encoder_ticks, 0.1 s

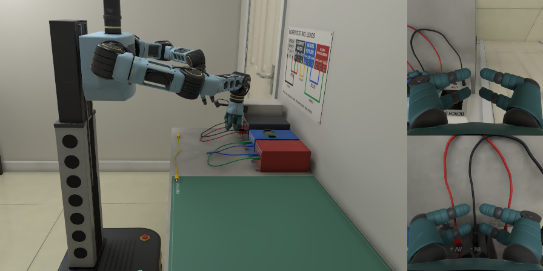R joints 74 -5 -80 46 75 -91 -40, 522 31 37, -12 0 -99, 0 100 0, 12, tips 19 -15 109, 19 14 109, -19 14 109, -19 -14 109. L joints 75 63 -81 129 65 -81 -24, 444 199 113, 33 -3 -95, 1 100 -3, 12, tips 19 15 109, 19 -14 109, -19 -14 109, -19 14 109. Torso joints 668. Base. Camera 291 -1386 509, 8 94 -33, 100 -7 3
2884,1991,1142,2571,2902,1010,1592,12,19,-15,109,19,14,109,-19,14,109,-19,-14,109,2905,2766,1125,3513,2792,1122,1773,12,19,15,109,19,-14,109,-19,-14,109,-19,14,109,668,0,0,2048

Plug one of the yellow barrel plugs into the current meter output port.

2890,1999,1147,2592,2905,999,1604,13,19,-15,110,19,14,109,-19,14,110,-19,-15,109,2905,2767,1125,3514,2792,1122,1773,13,19,15,109,19,-13,109,-19,-15,109,-19,14,109,668,0,0,2048
